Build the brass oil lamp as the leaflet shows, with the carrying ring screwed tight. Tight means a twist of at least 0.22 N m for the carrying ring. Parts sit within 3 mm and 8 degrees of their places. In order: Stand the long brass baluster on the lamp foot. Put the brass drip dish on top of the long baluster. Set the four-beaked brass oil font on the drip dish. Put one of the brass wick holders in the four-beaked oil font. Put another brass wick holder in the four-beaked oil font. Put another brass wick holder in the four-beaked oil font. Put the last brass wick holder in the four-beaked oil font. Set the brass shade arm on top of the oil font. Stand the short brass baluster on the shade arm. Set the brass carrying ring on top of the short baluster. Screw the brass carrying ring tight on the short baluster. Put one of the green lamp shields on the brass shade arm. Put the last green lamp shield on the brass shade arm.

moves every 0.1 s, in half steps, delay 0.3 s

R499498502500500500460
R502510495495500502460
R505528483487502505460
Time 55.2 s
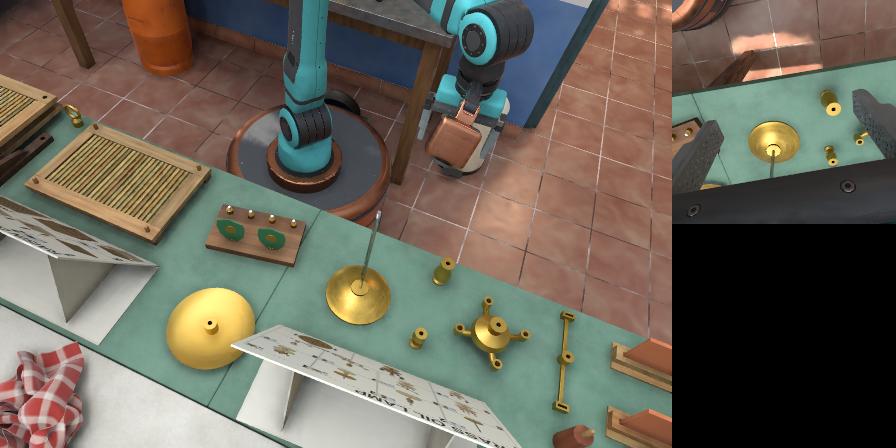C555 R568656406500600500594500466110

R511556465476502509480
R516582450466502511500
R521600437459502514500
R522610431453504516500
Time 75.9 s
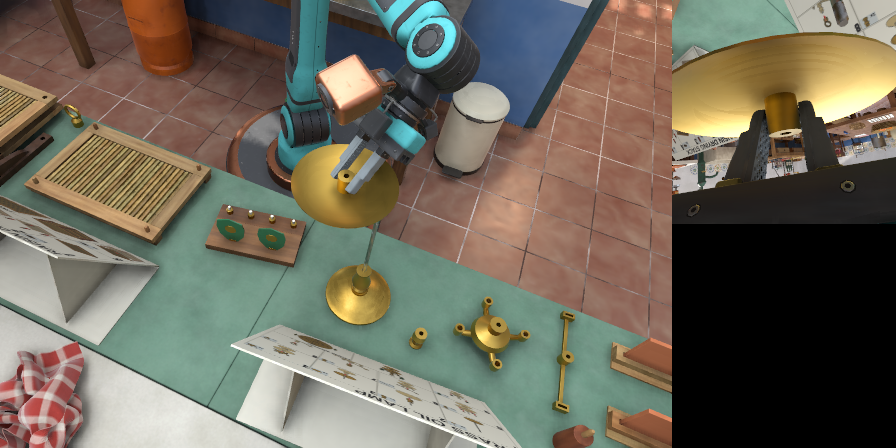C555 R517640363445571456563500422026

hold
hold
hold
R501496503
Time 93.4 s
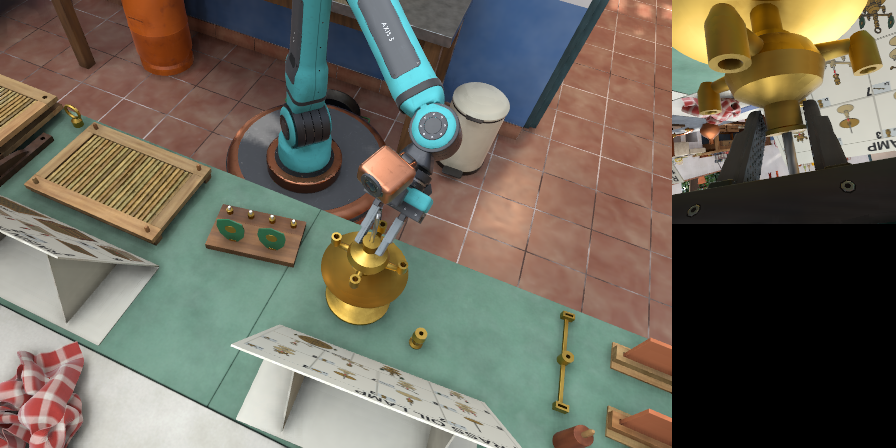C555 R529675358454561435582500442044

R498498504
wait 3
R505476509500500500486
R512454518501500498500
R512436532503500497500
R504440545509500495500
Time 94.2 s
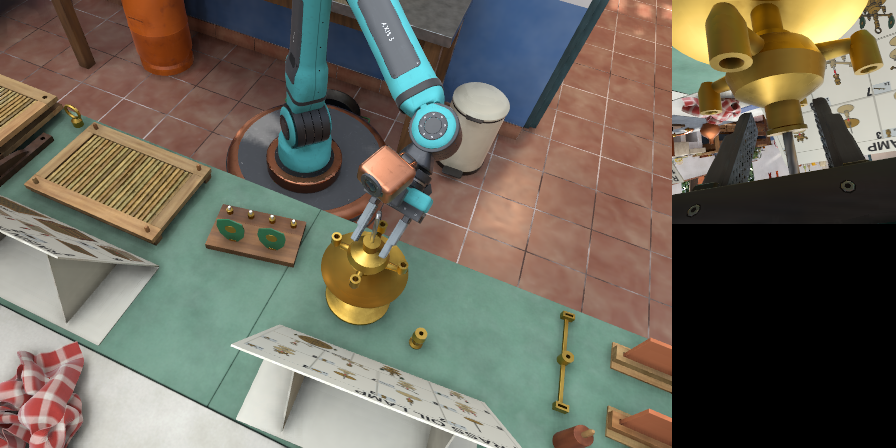C555 R529675358454561435582500442048

R477482562522500486500
R447534575535498476500
R424578582542498469500
R415596583546498466500
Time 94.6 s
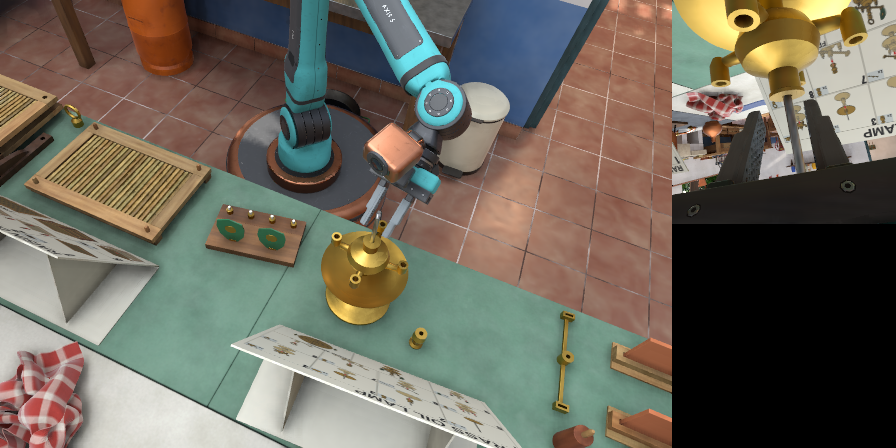C555 R530666364456564437582500442034

R415604583548498466500
R414604580548498466500
R416604581547498468500
R417602579546498470500
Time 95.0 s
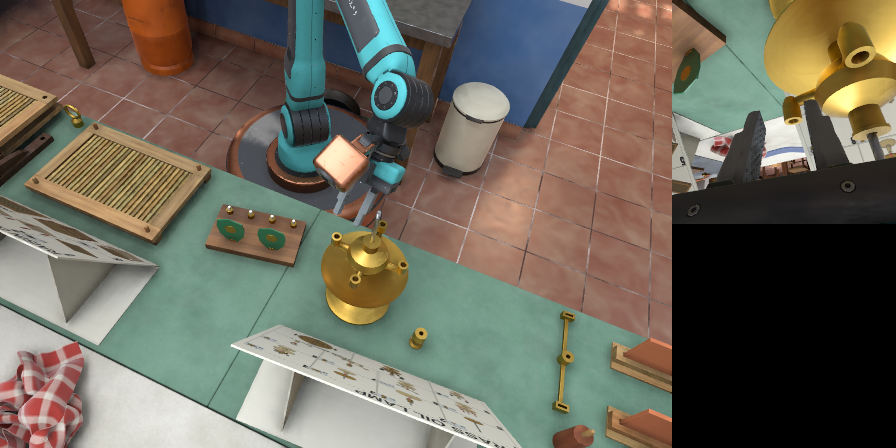C555 R518679377470584455582500443034

R421596574543498471500
R429584567540500474500
R443566554531500479500
R461546539522500486500
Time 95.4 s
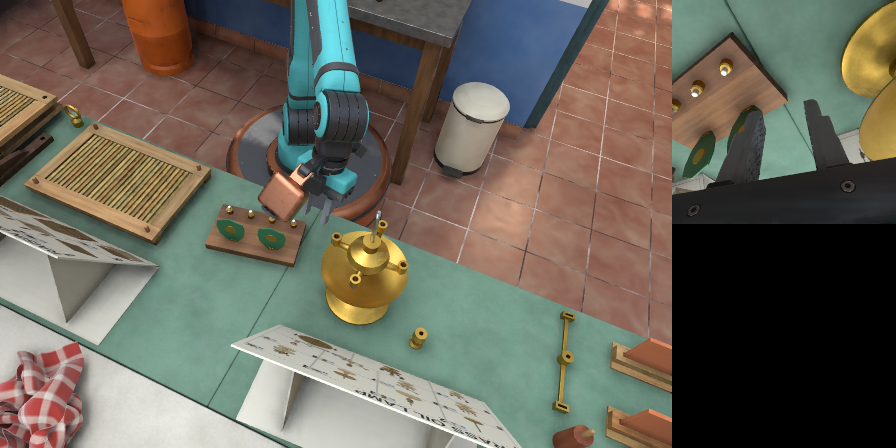C555 R503697390487597481583500445034

R479524523512500492500
hold
hold
hold
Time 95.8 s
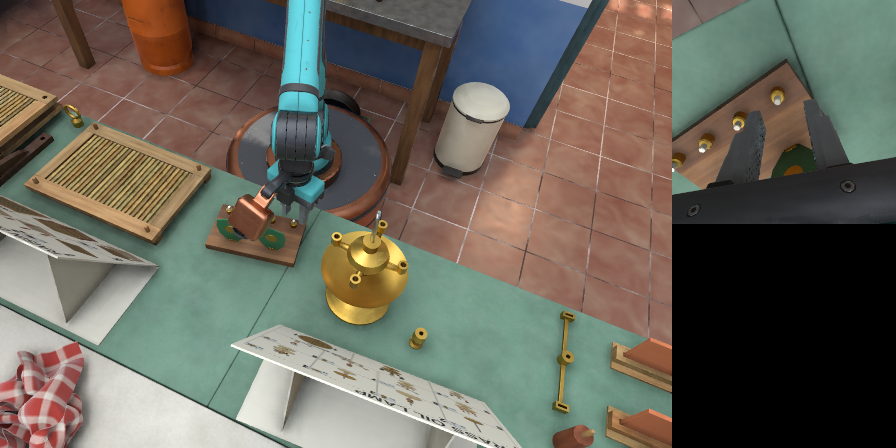C555 R494709399500600498583499445034

hold
hold
hold
R500500500
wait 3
R501514503
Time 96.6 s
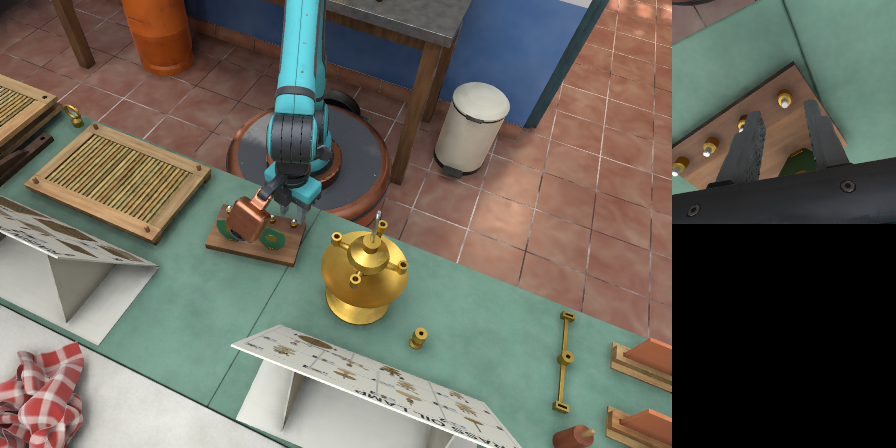C555 R494710399500600500583500445034

R501530503
R501542503
R501542503
R501532503
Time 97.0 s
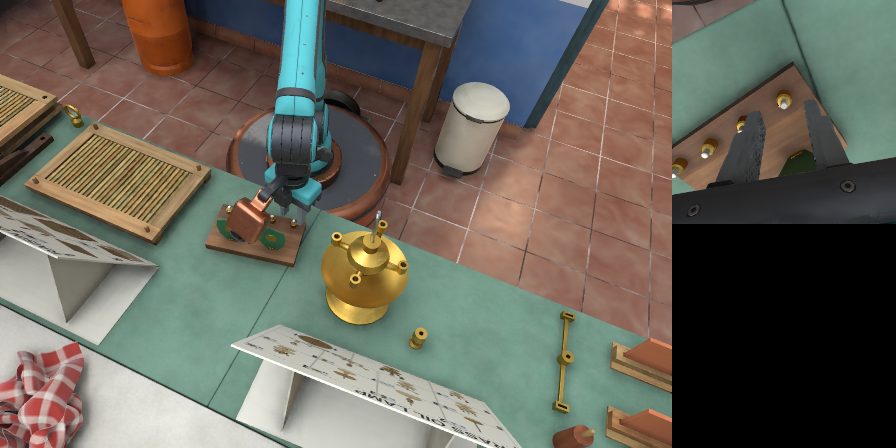C555 R494711399500600500583500445034

R501522503
hold
R499504502
hold
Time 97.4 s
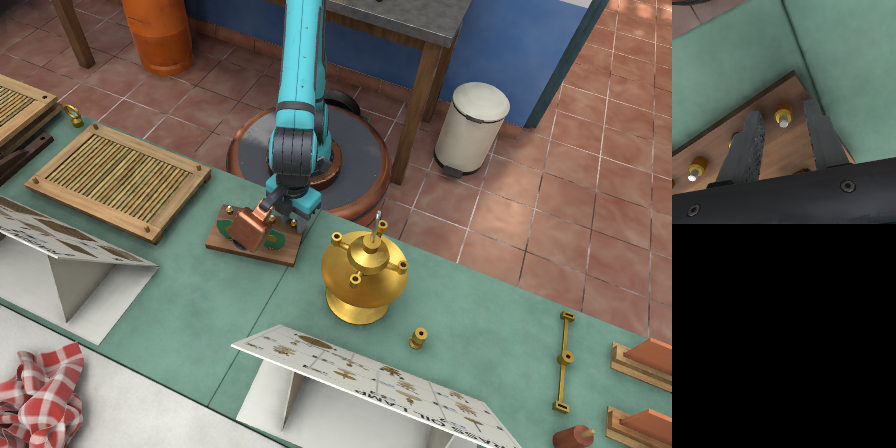C555 R494718399500600500583500445034

hold
hold
R499498502500500500466
hold
hold
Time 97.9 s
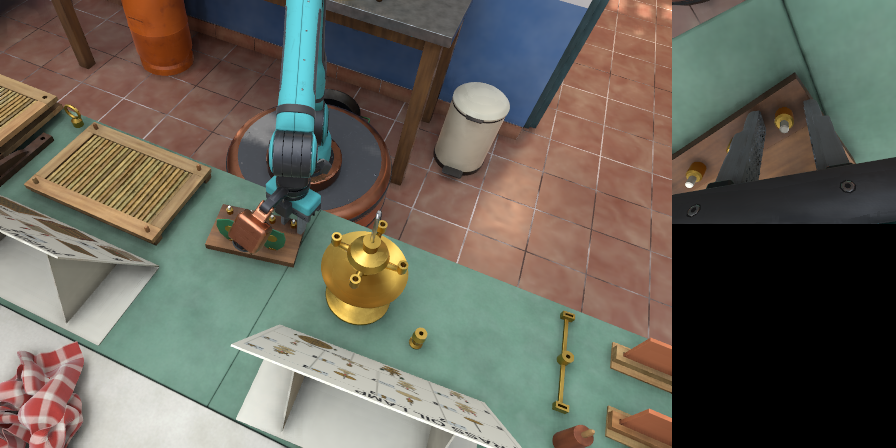C555 R494719399500600500583500445034

hold
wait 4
R501478503
R502456501
R509432500500498500500
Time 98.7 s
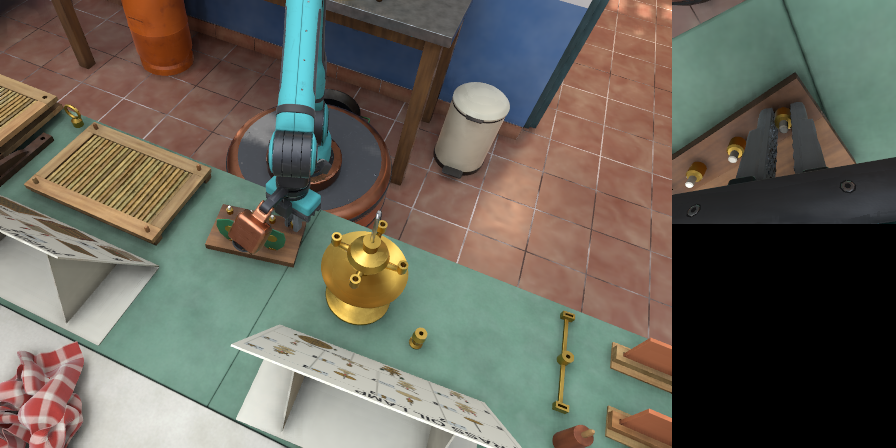C555 R494719399500600500583500445013

R517420497500496500500
R533402490500494500500
R549388484500492500500
R563376482500490500500
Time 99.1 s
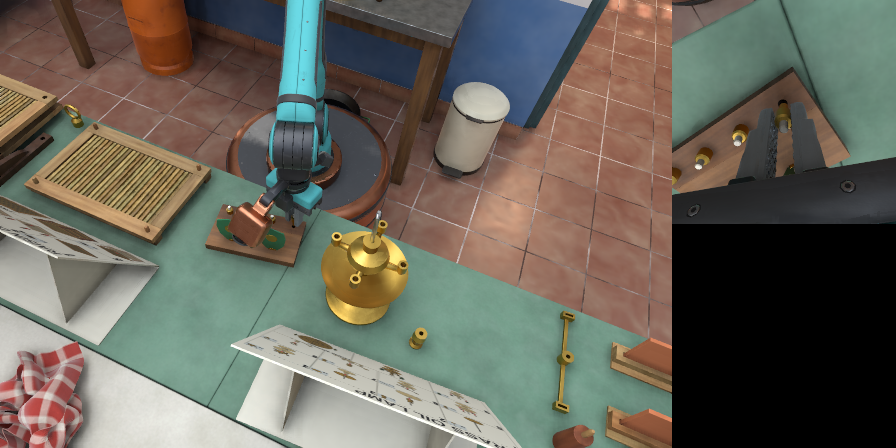C555 R495712399500600500584500445013

R569374478500488500500
R574376476500488500500
R578378471501484498500
R585386466501480498500
